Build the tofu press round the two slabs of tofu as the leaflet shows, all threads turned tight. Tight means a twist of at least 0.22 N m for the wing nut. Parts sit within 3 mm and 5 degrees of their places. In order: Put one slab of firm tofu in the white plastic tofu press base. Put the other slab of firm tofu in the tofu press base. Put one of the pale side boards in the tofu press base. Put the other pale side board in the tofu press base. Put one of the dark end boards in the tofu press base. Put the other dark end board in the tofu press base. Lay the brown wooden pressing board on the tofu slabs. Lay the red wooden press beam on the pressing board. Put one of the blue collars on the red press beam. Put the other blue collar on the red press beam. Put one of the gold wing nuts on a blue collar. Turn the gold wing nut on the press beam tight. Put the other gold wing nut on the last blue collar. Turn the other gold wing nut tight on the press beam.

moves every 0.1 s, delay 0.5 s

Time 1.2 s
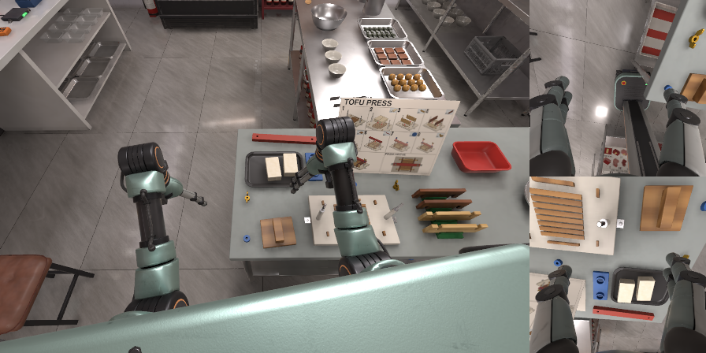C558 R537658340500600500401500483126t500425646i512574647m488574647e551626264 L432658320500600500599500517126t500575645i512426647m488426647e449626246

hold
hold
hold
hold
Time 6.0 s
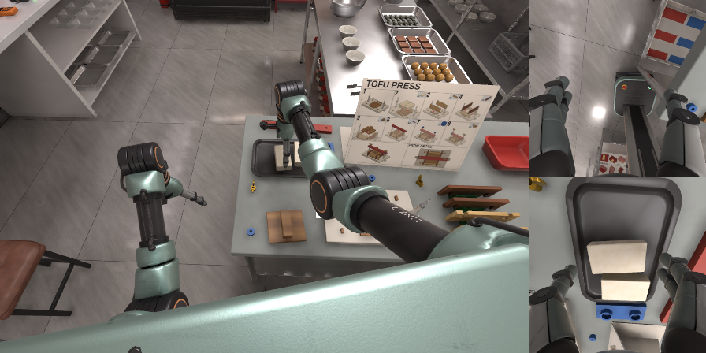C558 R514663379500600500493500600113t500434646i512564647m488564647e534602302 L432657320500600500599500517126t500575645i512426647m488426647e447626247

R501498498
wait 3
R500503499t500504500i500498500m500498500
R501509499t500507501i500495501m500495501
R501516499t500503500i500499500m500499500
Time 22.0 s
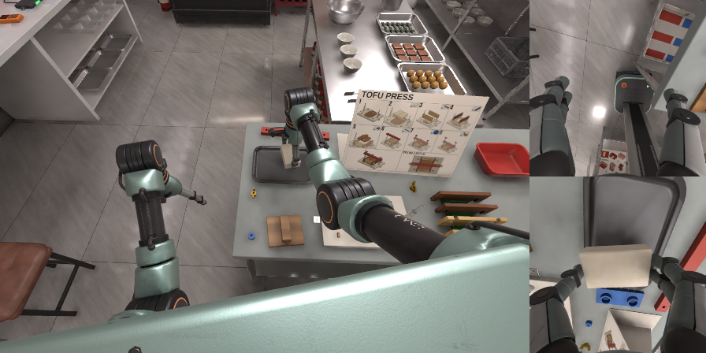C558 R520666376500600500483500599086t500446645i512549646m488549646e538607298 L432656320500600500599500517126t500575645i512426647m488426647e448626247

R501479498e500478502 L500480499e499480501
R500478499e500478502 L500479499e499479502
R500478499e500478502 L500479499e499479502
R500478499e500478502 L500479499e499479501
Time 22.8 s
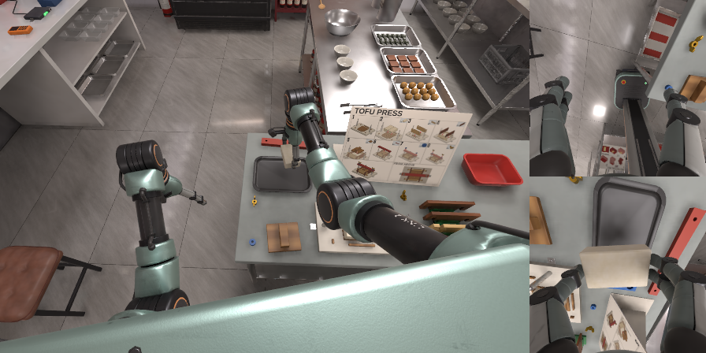C558 R520666377500600500483500599084t500447645i512548646m488548646e538608298 L432656320500600500599500517126t500575645i512426647m488426647e447627247

hold
hold
hold
hold
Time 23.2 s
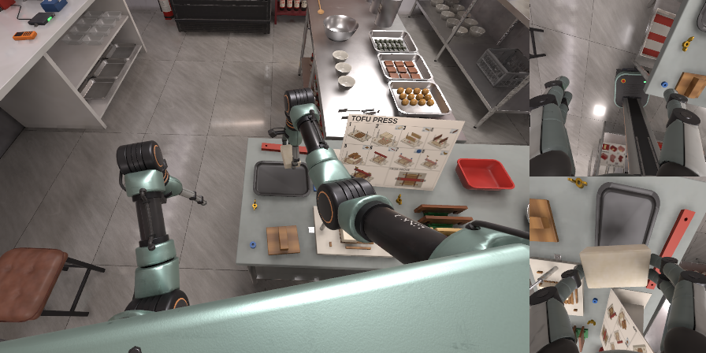C558 R520667376500600500483500599084t500447645i512548646m488548646e538608298 L432657320500600500599500517126t500575645i512426647m488426647e447627247

hold
B499494494
B496481482
B493466467
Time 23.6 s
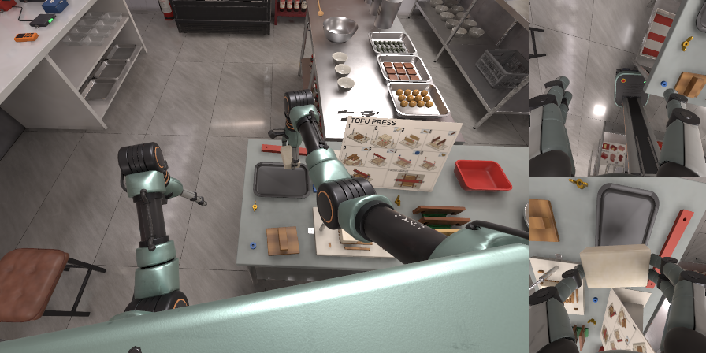C558 R520668376500600500483500599083t500448645i512548646m488548646e538607298 L432658320500600500599500517126t500575645i512426647m488426647e447626246

L509497499 B490455456
B489450451
B490452453
B492461461
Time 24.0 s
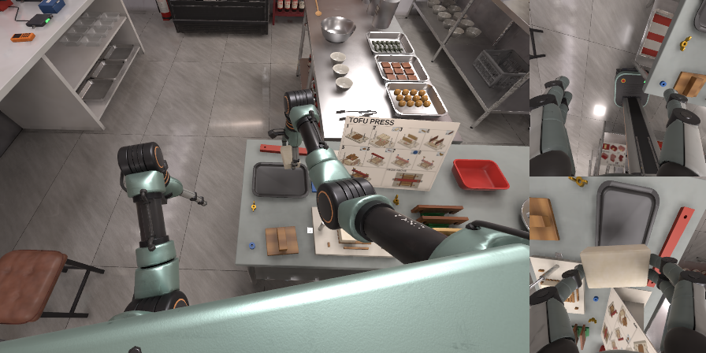C558 R521668377500600500483500599083t500448645i512548646m488548646e539607299 L433658320500600500599500517126t500575645i512426647m488426647e448626246

B495476476
hold
hold
hold
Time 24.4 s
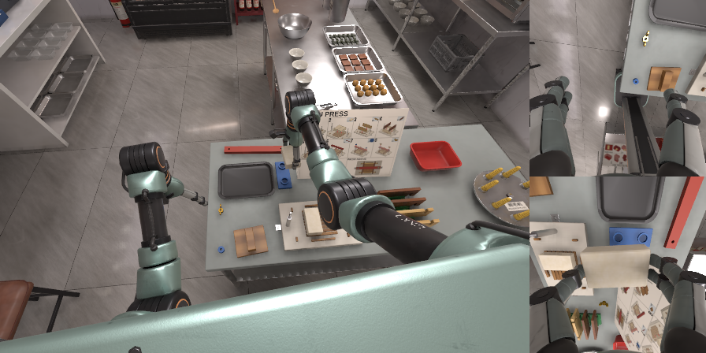C558 R520668376499600500483500599083t500448645i512548646m488548646e536607297 L431657320499600500599501517126t500575645i512426647m488426647e446626245

hold
hold
hold
hold
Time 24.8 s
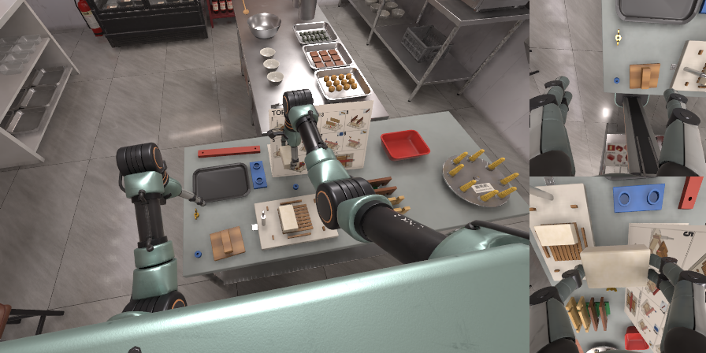C558 R518668377499600500483500599083t500448645i512548646m488547646e535607299 L430657320499600500599501517126t500575645i512426647m488426647e444626247

hold
hold
hold
R502502494
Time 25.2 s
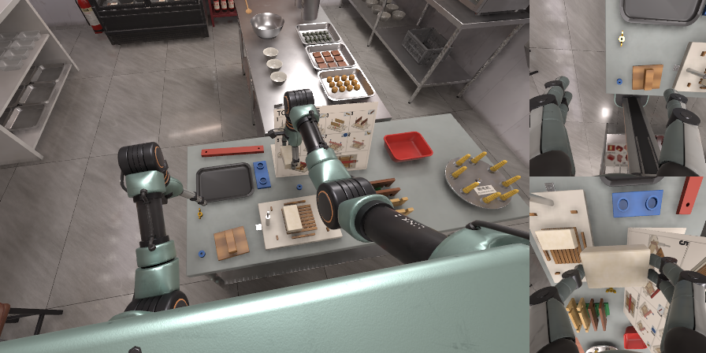C558 R520668376500600500483500599082t500448645i512547646m488547646e539607298 L432658320500600500599500517126t500575645i512426647m488426647e448626246

R506506487
R510512478
R512517470
R514523463
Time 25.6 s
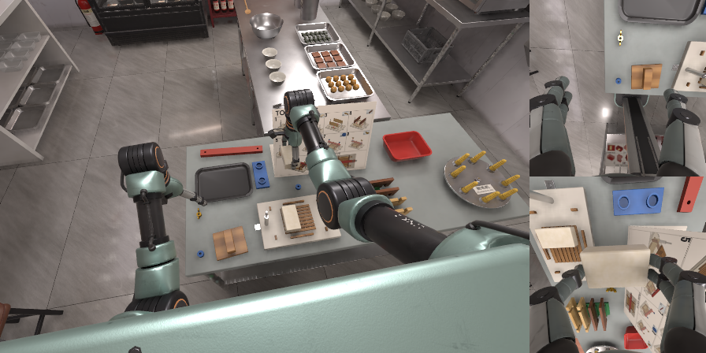C558 R520668377500600500483500599082t500448645i512547646m488547646e539607299 L432658320500600500599500517126t500575645i512426647m488426647e448626247

R515526459
R516528457
R516528457
R515527459
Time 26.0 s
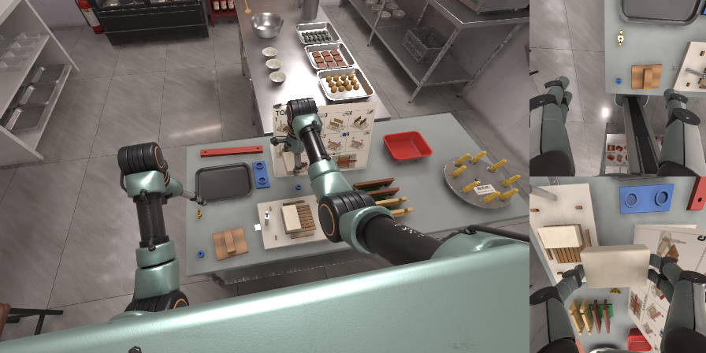C558 R523674368500600500483500599082t500448645i512547646m488547646e540614289 L432658320500600500599500517126t500575645i512426647m488426647e447626246

R514527460
R512522468
R509518476
R505513485
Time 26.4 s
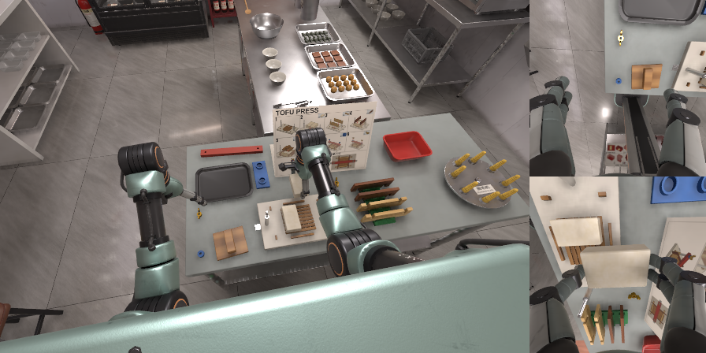C558 R530686351500600500483500599082t500448645i512547646m488547646e545624272 L432658320500600500599500517126t500575645i512426647m488426647e447626247

R502507493
hold
hold
hold
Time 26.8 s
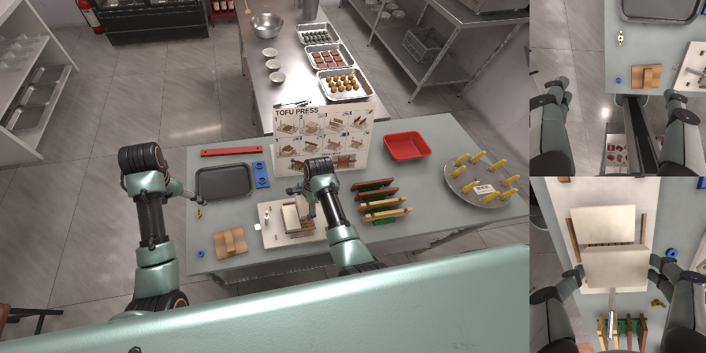C558 R535695338500600500483500599082t500448645i512547646m488547646e549628261 L432658320500600500599500517126t500575645i512426647m488426647e447626247

R500500499
R500502500499500501500
R501508500
R501513500500500501500
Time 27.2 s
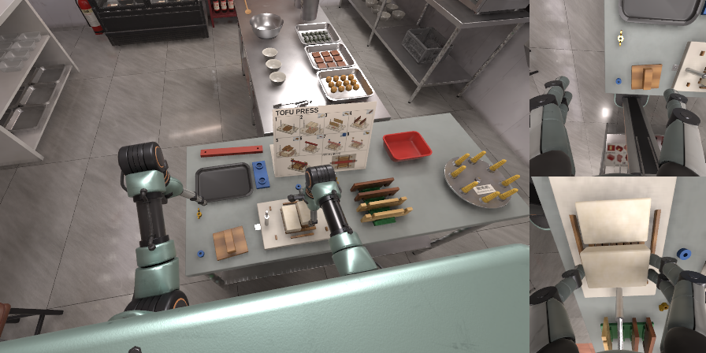C558 R536699335500600500483500599082t500448645i512547646m488547646e550628257 L432658320500600500599500517126t500575645i512426647m488426647e447626247

R501515499
R500514499
R500510499
R500505499
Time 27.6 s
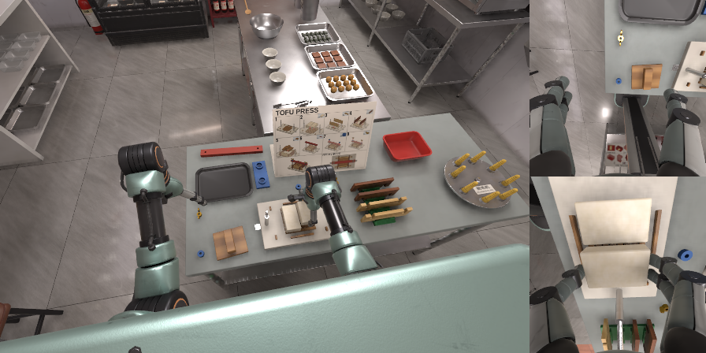C558 R536701335499600499483501599082t500448645i512547646m488547646e551628259 L432658320500600500599500517126t500575645i512426647m488426647e447626247

R500501499
R500500499
hold
hold
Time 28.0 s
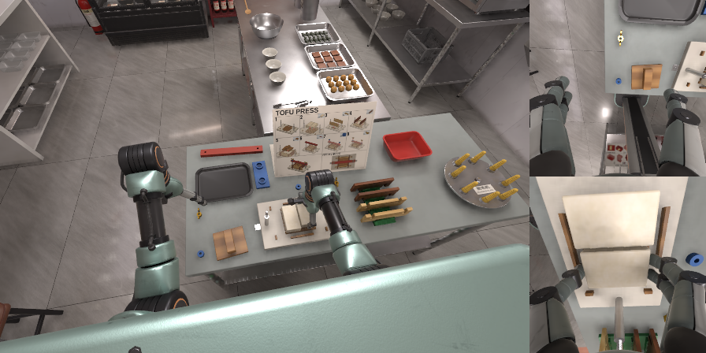C558 R536707335498600499483501599082t500448645i512547646m488547646e551628259 L432658320500600500599500517126t500575645i512426647m488426647e447626247

R500494499
R500490499
R499485498
R499481499
